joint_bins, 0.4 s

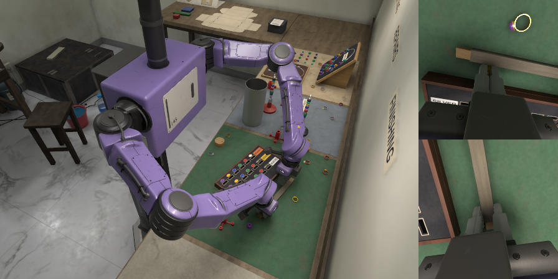R joints 84 29 66 96 -82 -57 7, 476 -40 17, 6 25 -97, 97 -23 0, 19. L joints 94 26 55 89 -64 -69 66, 496 122 27, -4 1 -100, -21 -98 0, 5. Torso joints 800. Base. Camera 563 -606 930, -34 62 -70, 88 47 -1

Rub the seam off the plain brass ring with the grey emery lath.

131 126 128 129 130 125 131 0 136 122 123 141 114 141 146 0 124 128 128 128
